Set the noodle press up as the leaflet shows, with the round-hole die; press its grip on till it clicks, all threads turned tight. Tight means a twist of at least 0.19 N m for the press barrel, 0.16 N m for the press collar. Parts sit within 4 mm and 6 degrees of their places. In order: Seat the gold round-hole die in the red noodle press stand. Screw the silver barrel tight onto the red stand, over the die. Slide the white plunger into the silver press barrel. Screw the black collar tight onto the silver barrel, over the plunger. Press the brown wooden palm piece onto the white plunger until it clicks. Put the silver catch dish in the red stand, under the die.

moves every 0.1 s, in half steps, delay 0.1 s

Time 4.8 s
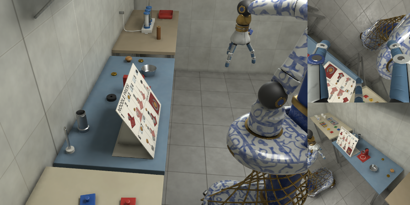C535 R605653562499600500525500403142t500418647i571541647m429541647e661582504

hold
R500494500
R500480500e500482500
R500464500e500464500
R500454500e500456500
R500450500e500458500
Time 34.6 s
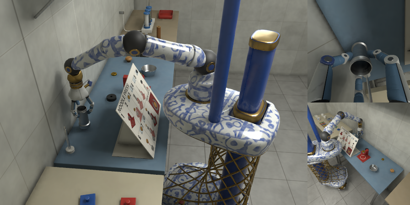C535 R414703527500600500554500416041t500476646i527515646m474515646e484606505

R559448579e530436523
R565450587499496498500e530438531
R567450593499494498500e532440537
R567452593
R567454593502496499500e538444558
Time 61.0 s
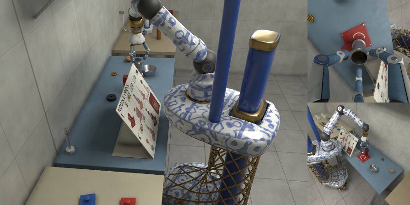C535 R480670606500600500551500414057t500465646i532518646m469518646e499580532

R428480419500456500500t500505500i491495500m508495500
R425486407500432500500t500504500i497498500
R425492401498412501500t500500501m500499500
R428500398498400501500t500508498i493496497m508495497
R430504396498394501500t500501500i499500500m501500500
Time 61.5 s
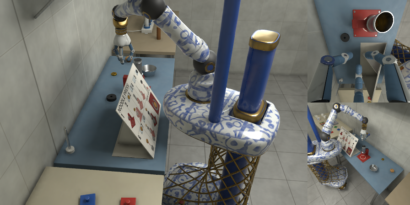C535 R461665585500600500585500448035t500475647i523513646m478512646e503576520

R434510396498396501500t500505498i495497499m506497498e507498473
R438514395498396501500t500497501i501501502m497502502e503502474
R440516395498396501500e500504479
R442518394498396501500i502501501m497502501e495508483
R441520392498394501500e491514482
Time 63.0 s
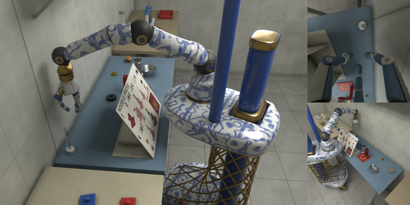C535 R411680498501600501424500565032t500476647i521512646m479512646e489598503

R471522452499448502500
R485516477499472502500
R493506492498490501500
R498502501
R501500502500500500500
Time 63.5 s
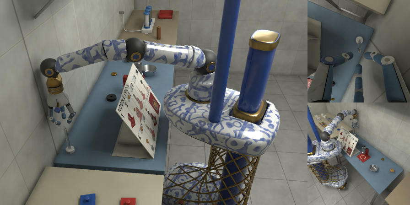C535 R404685486500600500404500527032t500476647i521512646m479512646e483613502

hold
R501504496
R502514487
R503526482
R503536489
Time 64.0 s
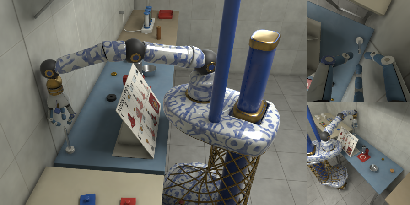C535 R404687485500600500404500527032t500476647i521512646m479512646e483613501

R501540498
R500542500
R500536500t500505500i496498500m504498500
R501524502
R500512500t500505500i496498500m504498500
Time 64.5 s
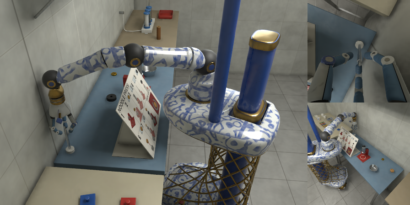C535 R404697483501600500404500527031t500477647i520512646m480512646e482618500

R500504500t500505500i496497500m504498500
Rt500505500i496497500m504498500
Rt500505500i496497500m504497500
Rt500505500i496498500m504497500
Rt500505500i495498500m504497500
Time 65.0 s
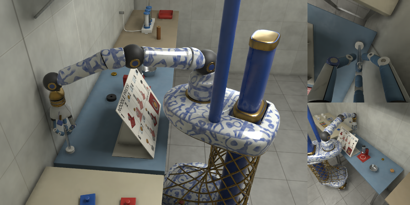C535 R404699484500600500404500527015t500485647i514508647m486508647e482618500

Rt500505500i495498500m504498500
Rt500505500i499500500m501500500
Rt500505497i494496496m507496496
Rt500510494i486492491m514492491
Rt500514491i480488486m520488486
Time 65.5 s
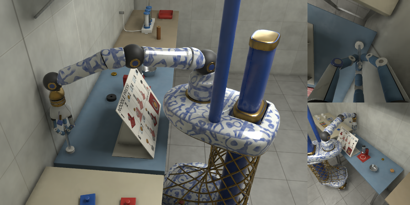C535 R404699484500600500404500527008t500491647i511507647m488507647e482618500

R501494502i481489487m519489487
R501482502500498500500m519490488
R510470514500496500500
R525462536500494500500
R543454562500490500500
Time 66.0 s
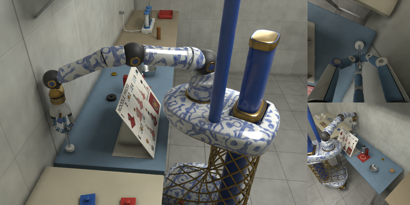C535 R405696485500600500403500526006t500492646i510506646m489506646e483614500

R555452582500488500500
R562450590500488500500e548400534
R561450595500486500500
R562448596501486498500
R560446599501486498500
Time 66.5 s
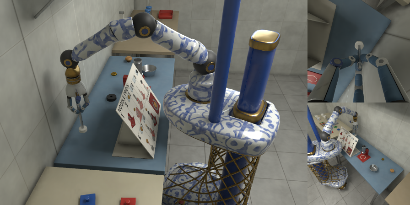C535 R420683506499600499401499515006t500492646i510506646m489506646e494587509

R558446598501486498500
R556444598501486498500
R555444596499486498500
R554444599499486498500
R555442601502486499500
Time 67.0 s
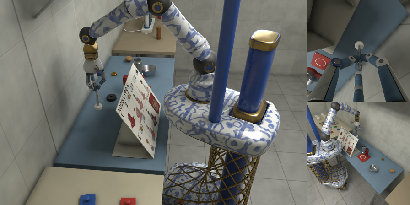C535 R436669531499600499400499502006t500492646i510506646m489506646e508571522

R554440599502488499500
R554442597501488498500
R552444599501486498500
R552446599499486498500
R554448599499486498500
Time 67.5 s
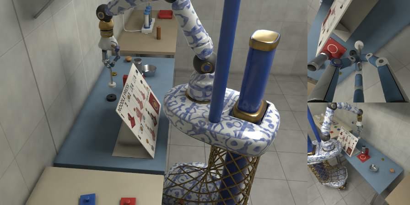C535 R451654558499600500401499489006t500492646i510506646m489506646e522563531

R557450602500486500500
R557454602502488499500
R559460601501488498500i481490488e514496519
R560468599499486498500
R562476596500486500500
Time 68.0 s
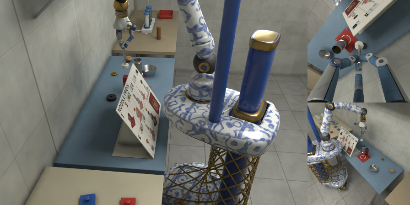C535 R467641585500600500403500477006t500492646i510506646m489506646e530560538

R563486594502490499500
R552498578502492499500
R533510547502494499500
R517512522
R506506507
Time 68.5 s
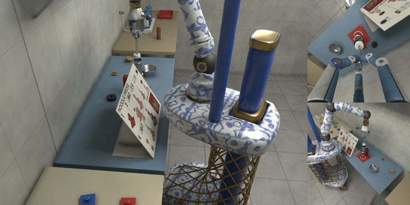C535 R481639606500600500405500468006t500492646i510506646m489506646e531561545

hold
hold
hold
R499508496502500501500
R498516492503500503500
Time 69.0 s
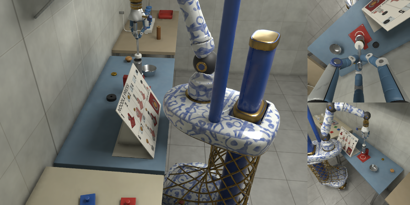C535 R482640607500600500405500468006t500492646i510506646m489506646e531561545

R498518492
R499520496
R498536501
R498552501
R500568500i480491488m519491489
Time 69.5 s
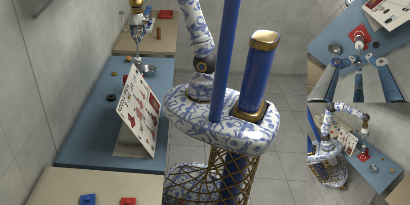C535 R481646606499600501405499468006t500492646i510506646m489506646e531561545

R500576500
R500566500
R502550499
R502530499
R500518500
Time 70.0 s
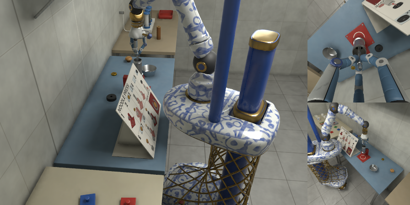C535 R481664606499600501405499468006t500492646i510507646m489506646e526564548

R500508500
hold
Rt500512493i481490488m520491488
hold
hold
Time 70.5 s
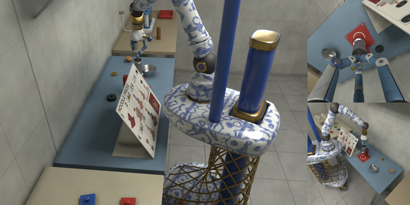C535 R481666606499600502405499468006t500492646i510507646m489507646e525564549

R500502500500498500500t500509495i485492491m515493491
Rt500503498i495497497m505497497
Rt500499500i501500500m499500500
Rt500499500i501501500m499501500
Rt500498500i501501500m499501500
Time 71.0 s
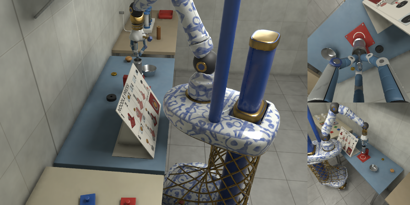C535 R481666606498600502406499467009t500490646i511507646m488507646e525564549

Rt500498500i502501500m499501500
Rt500493500i505503500m496503500
Rt500489500i508505500m492505500
Ri506503500
Rt500494500m496502500
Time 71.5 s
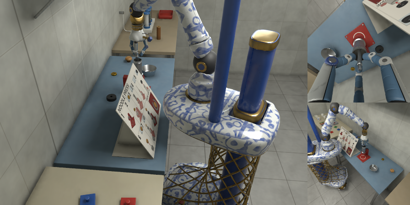C535 R481666606499600502406499467024t500481646i517511646m482511646e525564549

R500494500500498500500t500496500i502501500m498501500
R500480500500494500500t500492500i507503500m494503500
R500466500500490500500t500487500i511506500m489506500
R500452500500482500500t500484500i515508500m486508500
R495452504500476500500t500484500i515509500m485508500
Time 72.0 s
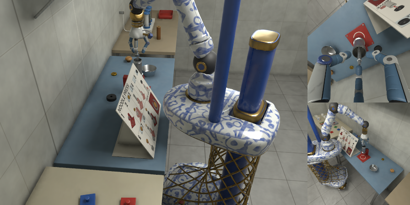C535 R481661606498600502408499461047t500468646i527515646m473516647e527563548

R478478511499474498500
R457512517499474498500e461524518
R432542518499472498500
R418560512500472500500
R413570496500474500500
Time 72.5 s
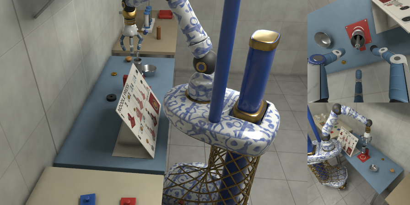C535 R470662609500600501420500440074t500455646i539523646m461522646e521567551

R417578479500474500500
R426584461501472502500
R438588452501472502500
R449590448501474502500
R456596448499474502500
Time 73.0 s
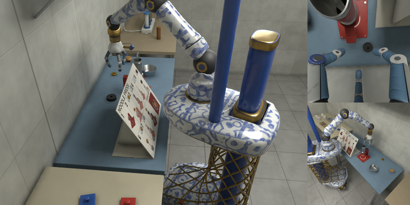C535 R450684601500600500438501421075t500455646i539523646m461522646e506581556

R464602454498478501500
R470604463500482500500
R478600475501490502500e458556500
R485588486
R492564494
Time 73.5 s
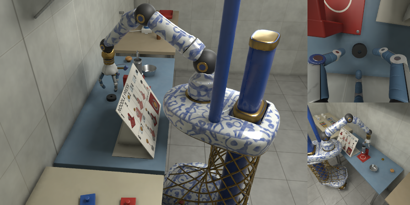C535 R442711592501600500452500413075t500455646i539523646m461522646e494595557

R498538499
R500516500
hold
hold
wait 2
R498510501
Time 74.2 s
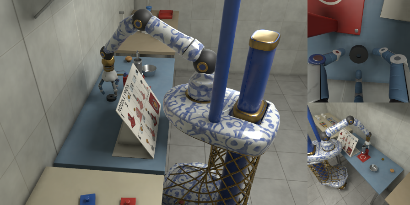C535 R441718591500600500451500413075t500455646i539523646m461522646e491601558

R495522504
R495528504
R498530501t500502500i498499500m502499500
R500524500t500505500i496497500m504498500
R500516500m504498500
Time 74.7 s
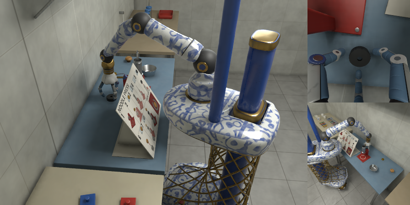C535 R440724592500600500451500413074t500455646i539523646m461522646e489606559

Rt500504500i496497500m504498500
Rt500504500i496498500m504498500
Rt500504500i496498500m504498500
Rt500504500i496498500m504498500
R500500500t500504500i496498500m504497500
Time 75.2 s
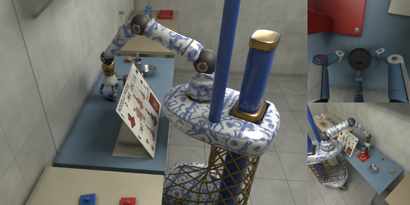C535 R440726592500600500451500413061t500462646i533519646m467519647e488607559

Rt500504500i500501500m500499500
Rt500504500i500501500m500501500
Rt500502500i495497499m505498499
Rt500509497i484490495m516491495
Rt500516494i476485490m525486490
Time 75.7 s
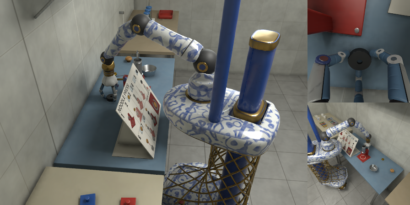C535 R440726592500600500451500413056t500467646i532519647m468519647e488607559

R500496500500498500500t500519493i474486489m526485489
R500482500500492500500m525486489
R502464499500486500500
R510434499500474500500
R520406498500464500500m526487490
